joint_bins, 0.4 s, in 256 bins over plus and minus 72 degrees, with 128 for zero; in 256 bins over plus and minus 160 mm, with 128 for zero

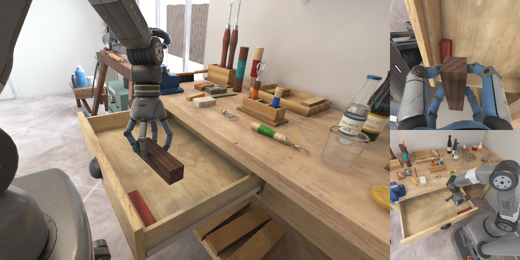R joints -32 25 110 -12 59 79, 302 131 892, -11 -27 -96, 77 -63 9, 53, tips 0 -33 123, 33 0 123, 0 33 123, -32 0 122. Torso joints 175. Camera 132 -266 1177, 54 70 -47, 81 -58 7

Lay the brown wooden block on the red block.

130 136 134 133 117 148 76 128 128 128 128 128 128 128 128 128 128 128 128 128
